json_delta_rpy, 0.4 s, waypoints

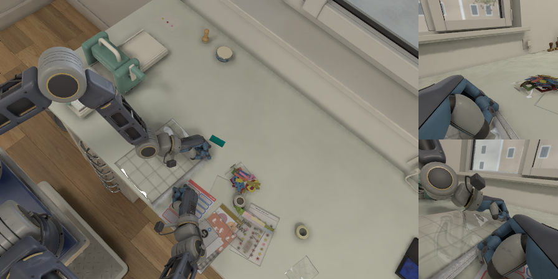R 578 -295 10, 11 74 -67, 94 14 31, 0, tips 18 37 67, 15 39 104, 5 37 63, -8 34 56. L 734 -294 10, 18 -72 -67, -95 5 -31, 0, tips 18 -37 68, 15 -39 104, 5 -36 63, -8 -34 56. Camera 362 -469 997, 39 20 -90, 66 -74 12

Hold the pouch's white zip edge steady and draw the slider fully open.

{"right": {"position": {"x": -48.9, "y": 3.6, "z": -2.1}, "rotation": {"roll": 0.0, "pitch": 0.1, "yaw": 0.2}, "thumb": {"thumb_x": -0.4, "thumb_y": 0.0, "thumb_z": 0.4}, "index": {"index_x": -1.1, "index_y": 4.4, "index_z": 1.2}, "middle": {"middle_x": 0.3, "middle_y": 0.1, "middle_z": 0.2}, "ring": {"ring_x": -0.1, "ring_y": -0.4, "ring_z": -0.2}}, "left": {"position": {"x": -0.5, "y": -0.3, "z": -1.2}, "rotation": {"roll": 0.1, "pitch": 0.1, "yaw": 0.0}, "thumb": {"thumb_x": 0.3, "thumb_y": 0.3, "thumb_z": 0.4}, "index": {"index_x": -0.9, "index_y": -4.4, "index_z": 0.9}, "middle": {"middle_x": 0.0, "middle_y": 0.0, "middle_z": -0.1}, "ring": {"ring_x": -0.1, "ring_y": 0.4, "ring_z": 0.4}}}
